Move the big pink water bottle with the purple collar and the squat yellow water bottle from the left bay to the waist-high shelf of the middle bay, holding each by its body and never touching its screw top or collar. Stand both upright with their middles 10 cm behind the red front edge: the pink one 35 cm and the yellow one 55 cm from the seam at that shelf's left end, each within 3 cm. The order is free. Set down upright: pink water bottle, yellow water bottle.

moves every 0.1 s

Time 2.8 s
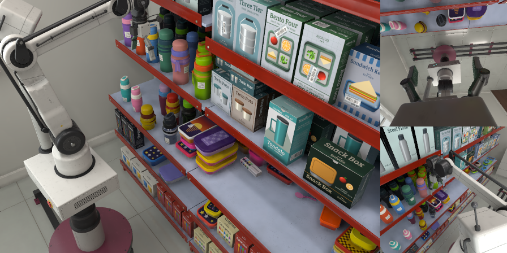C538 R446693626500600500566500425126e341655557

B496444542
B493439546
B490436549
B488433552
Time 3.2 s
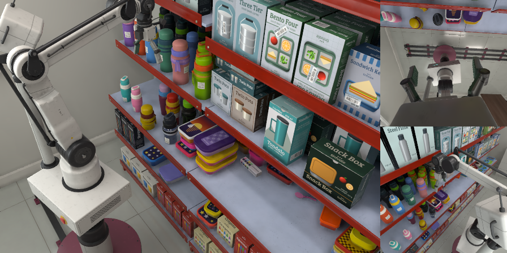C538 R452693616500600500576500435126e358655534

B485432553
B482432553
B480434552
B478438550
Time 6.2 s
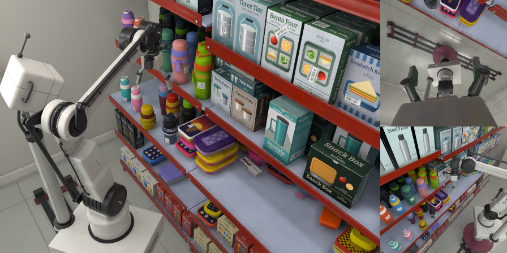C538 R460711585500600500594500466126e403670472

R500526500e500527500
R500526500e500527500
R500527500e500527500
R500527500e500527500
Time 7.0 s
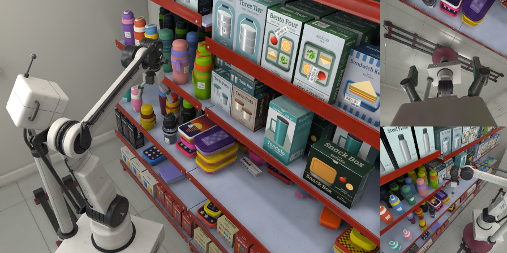C538 R460728585500600500594500466126e403688472

R500518500e501524501
Re501516501
hold
hold
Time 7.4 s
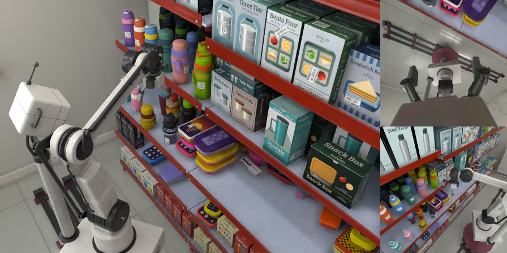C538 R460733585500600500594500466126e403694473

hold
R500500505503501499500
R501499511506503498500
R502498520510505496500
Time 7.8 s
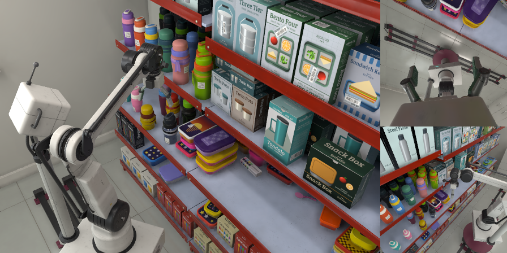C538 R460732587501600504594500465126e403694472

R504498528513507495500
R504497534517509493500
R505497537519510492497
R505496539520510491500
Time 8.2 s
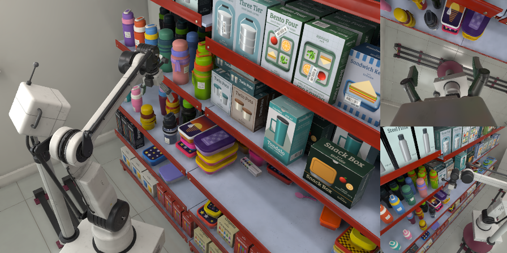C538 R461732596509598518590500457126e403694471

R505496540519510490500
R505495540519510490500
R505495539519510489500
R506495539519510489500
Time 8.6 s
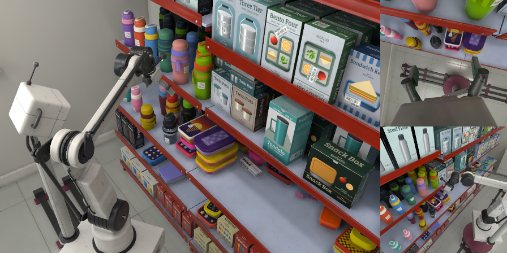C538 R464730611525589538584500445123e404694469

R505495539519511488500
R505495540519511487497
R505495540518510486500
R506495539518510486500
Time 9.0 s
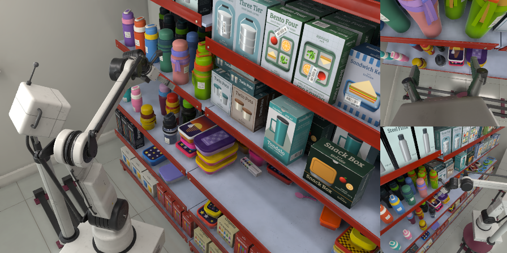C538 R466728624543575550576499435120e407694469

R506495539517510486500
R505494538517510485500
R504494538516510485500
R504494537515510485500
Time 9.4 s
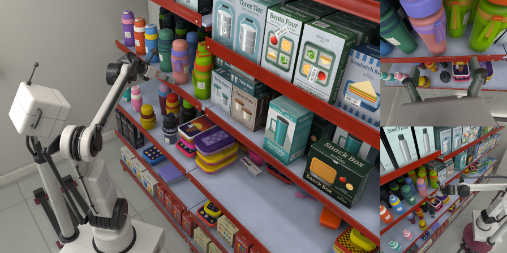C538 R468727636560557556568500427120e410693474

R505494536514510485500
R504495532512508486500
R503496526510507488500
R502497520508505491500
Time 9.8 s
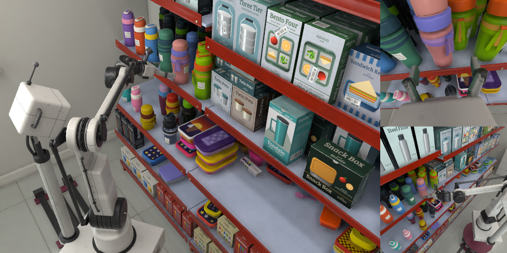C538 R469725646573540556561500421120e412692483

R501498514506504494500
R501498508503502496500
hold
hold
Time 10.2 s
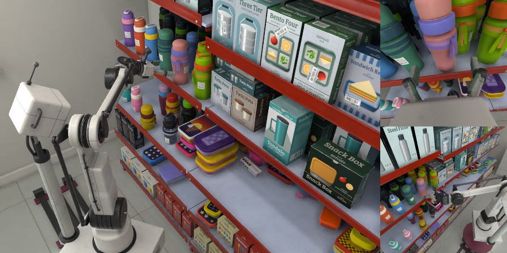C538 R470725649576534555559500419120e413692487

hold
R506503504
R512506509
R520509515
R526511519
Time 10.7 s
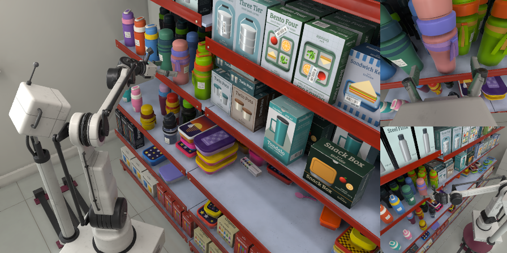C538 R473726651576534555559500419120e413692490

R529513522
R531514522
R529513521
R526512519
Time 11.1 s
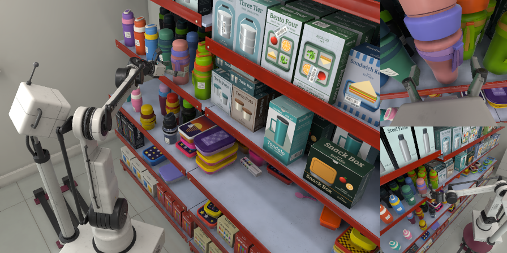C538 R483730658576534555559500419120e414692499

R521510516
R515507512
R509504507
hold
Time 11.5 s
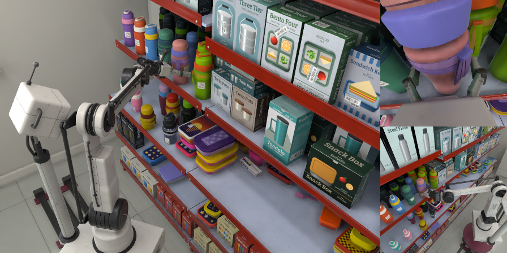C538 R489733663576534555559500419120e416693504

hold
R500500500500500500460
R500500500500500500460
R500500500500500500460
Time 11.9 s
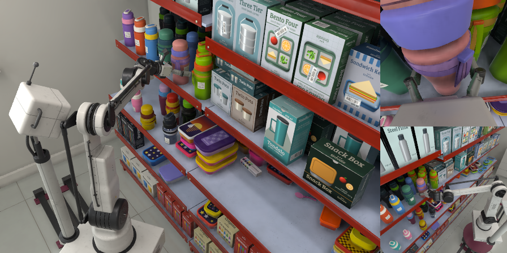C538 R489733663576534555559500419107e416693505

R500500500500500500460
R500500500500500500460
R500500500500500500490
R500500500500500500490
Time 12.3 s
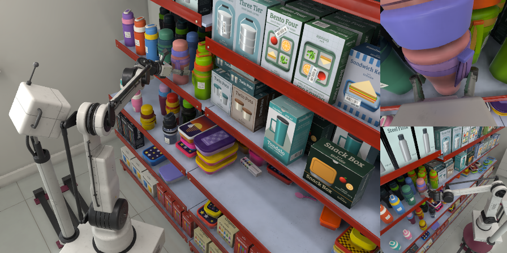C538 R489733663576534555559500419084e416693505

R500500500500500500490
hold
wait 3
R500493500
R500486500
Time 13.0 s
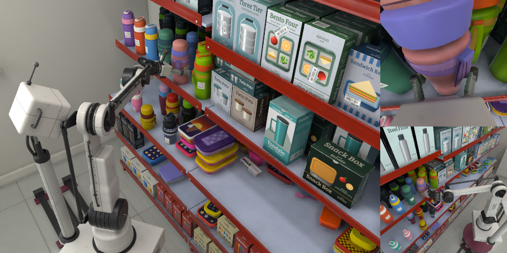C538 R489733663576534555559500419083e416693505

R500478500
R501474500
R501476500
R501481500
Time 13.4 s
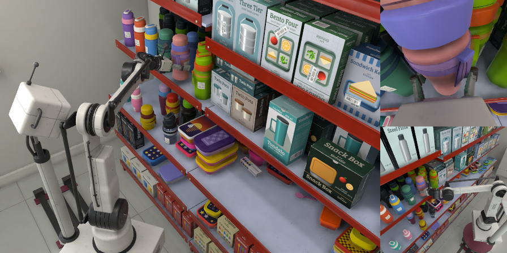C538 R489726663576534555559500419083e415692504

R500489500
hold
hold
hold
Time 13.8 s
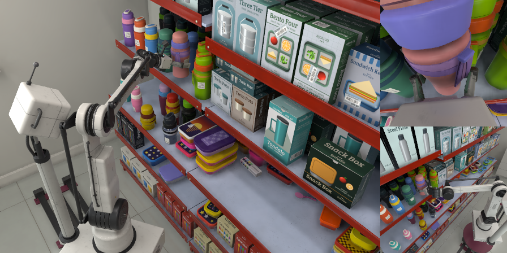C538 R489723663576534555559500419083e415692503

hold
R493499494
R484498487
R470497476
R460496467
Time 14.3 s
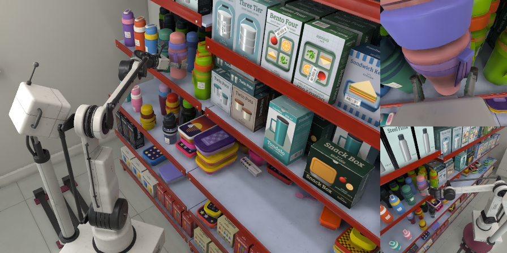C538 R485722660576534555559500419083e414692499

R451496460
R448497455
R452503452500501500500
R461512449500502500500
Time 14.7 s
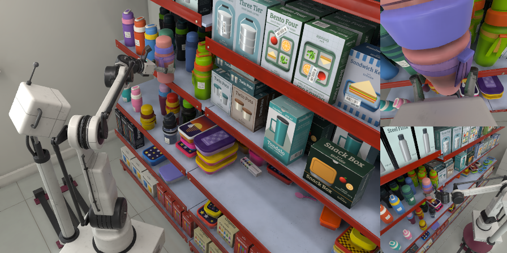C538 R468721646576534555559500419083e412692484

R477525449500503501500
R492536449500504501500
R506546450499504501500
R515551452499505500500
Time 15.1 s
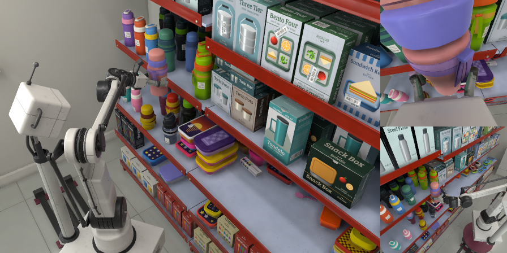C538 R463729632578534553557501418083e412694470

R519554452499505500500
R521555453500505500500
R520555453500505501500
R521554454500505501500
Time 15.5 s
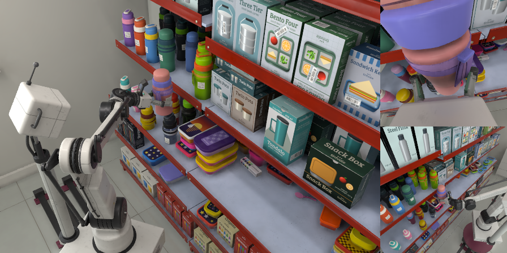C538 R469747616580533549552500415083e411696461

R520554454499505501500
R521554454499505501500
R521554454499505501500
R521554454499505500500
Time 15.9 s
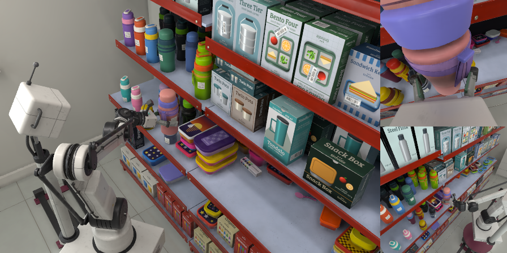C538 R476767599583534545547500412083e408698456

R521554453499505500500
R522553453500505500500
R525551453500504501500
R528549454500504501500
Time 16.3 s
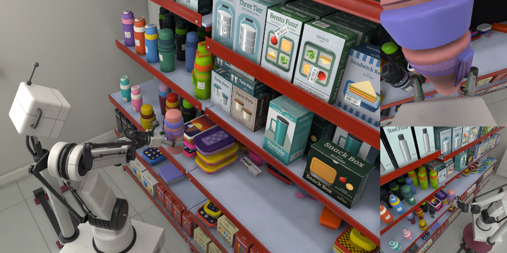C538 R483785584585533541543500410083e404697458

R533546454
R537543455
R541538456
R543533458
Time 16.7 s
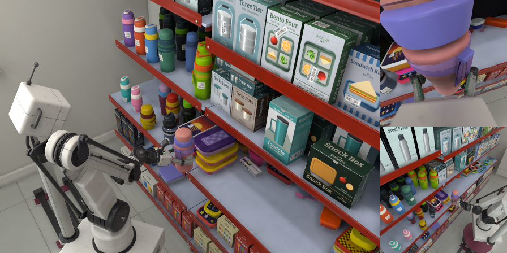C538 R495800569586534539542501409083e401695470

R545527461499500501500
R546523464499499501500
R547518467499498500500
R547513470500498500500
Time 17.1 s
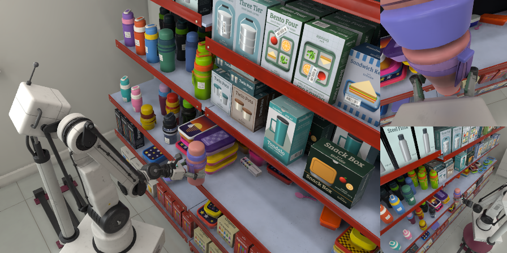C538 R507808558585535540543500410083e407692487

R546508473500498500500
R544505476500498500500
R544504477500497499500
R545502478500496499500
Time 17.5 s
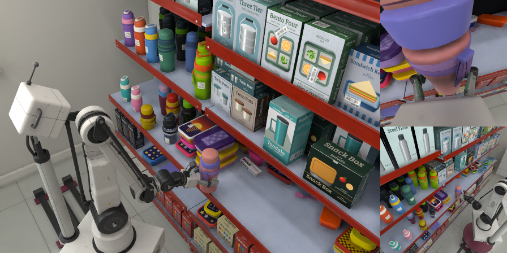C538 R524811548583535543546501411083e419692495

R549501478500496499500
R555499476500495500500
R561499474500494500500
R565499472500493499500
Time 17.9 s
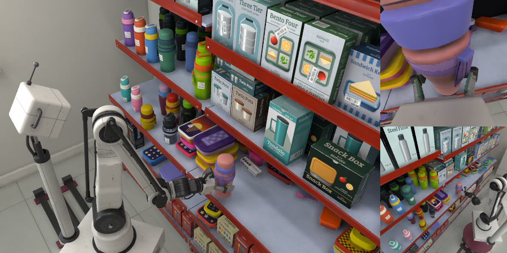C538 R541812540581535548551501414083e431693496

R565499472500494499500
R560503474500494499500
R551508477500495499500
R537518483
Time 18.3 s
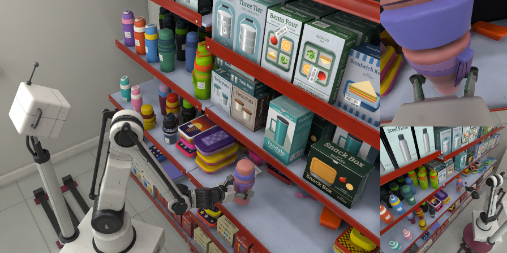C538 R561812531577534554557500418083e446697494

R524525489500498500500
R513526495
R506522498
R501515500
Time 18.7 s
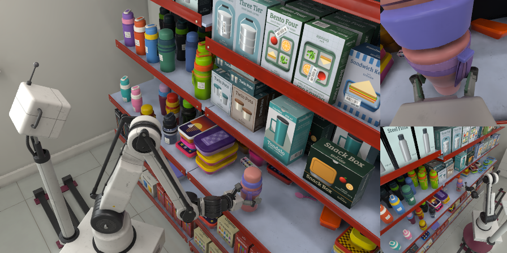C538 R567820528576534555558500419083e460702493

R500510500
hold
hold
hold
R500503500500500500534
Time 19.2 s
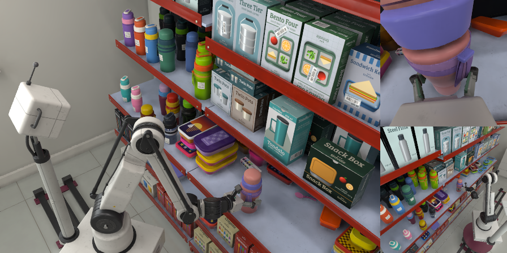C538 R567822528576534555558500419083e462703493

hold
hold
hold
hold
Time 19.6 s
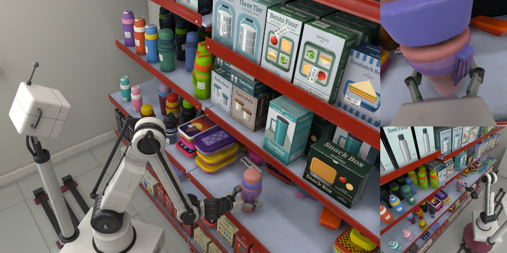C538 R567823528576534555558500419116e463704493

hold
hold
hold
R492497496
R483494491
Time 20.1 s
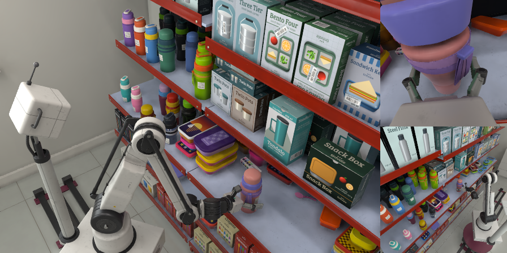C538 R566822527576534555558500419119e462703493

R469489483
R457486480
R447484485500501500500
R441483495500502500500
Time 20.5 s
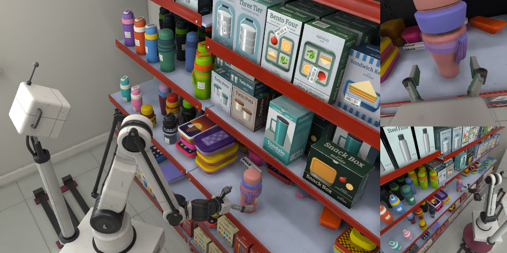C538 R552818522577534555558500419119e451699490

R440485513500503500500
R442487528500504500500
R445491541500504500500
R449492547500505500500
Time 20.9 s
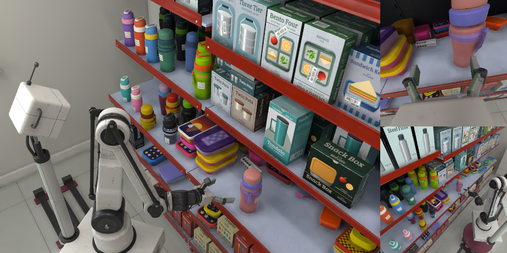C538 R533814532579535551554500416119e433694493

R454494547500504500500
R458494544500503500500
R463495540501502500500
R466496538
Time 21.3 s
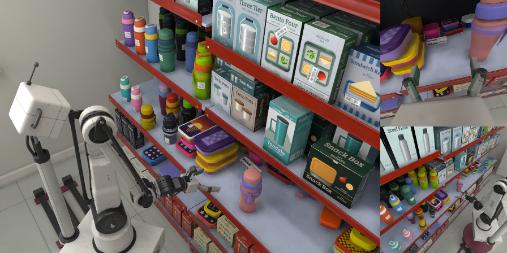C538 R520812546581535547550500414119e420692494

R468497536501501499500
R468497536
R466497538500501500500
R464497540
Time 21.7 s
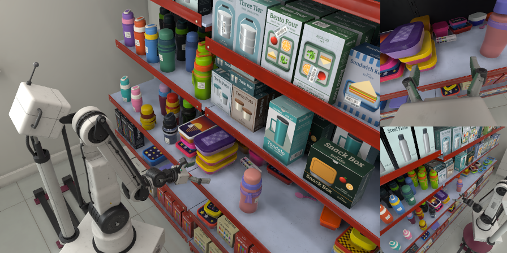C538 R509812558581535546549500413119e415692494

R461498543
R459498546501500499500
R457498550
R455498552501499499500
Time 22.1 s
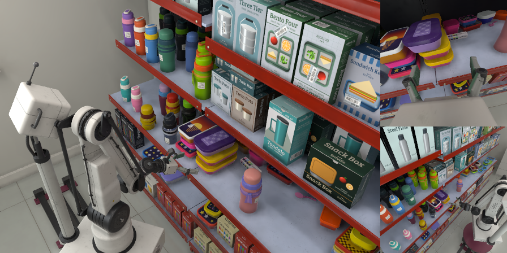C538 R496811574582534546549500413119e415692495

R453499553501498500500
R452501554500497500500
R452502555500496500500
R452504556500496501500
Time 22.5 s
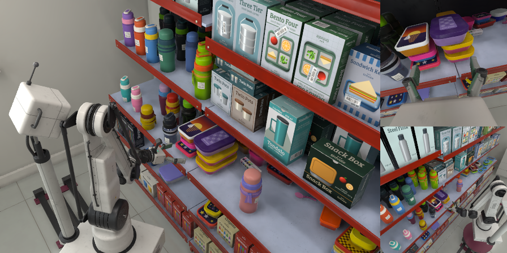C538 R481811592581534548551500414119e416693504

R453504556500495501500
R453505556500495501500
R453506555500495500500
R452506555500494500500
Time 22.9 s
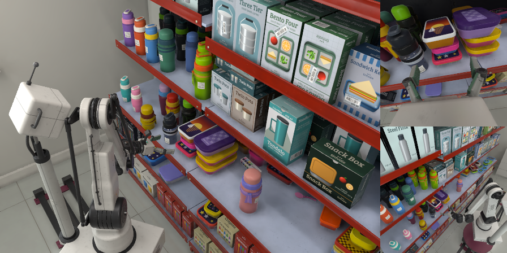C538 R465813610578534552555500417119e414694516

R452506556500494500500
R452506556500494501500
R453506556500494501500
R453505555500494500500
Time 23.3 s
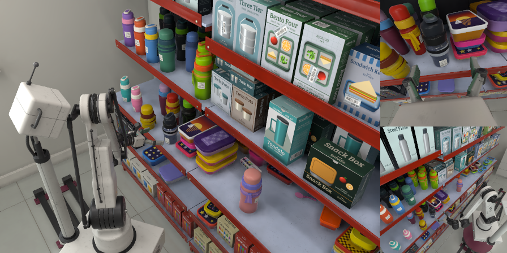C538 R452814627575534556560500420119e410698528

R453505555500494500500
R452505555500494500500
R453505555500494500500
R454505554500494500500
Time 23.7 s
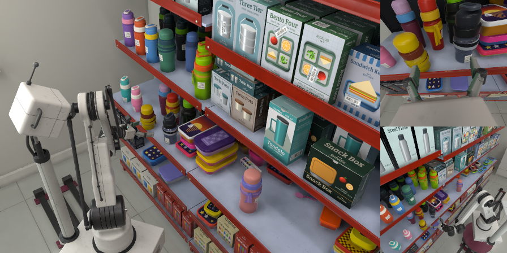C538 R435816647571534561565500424119e405702538

R458505550500495500500
R463505543500496500500
R472505535500496500500
R481505526
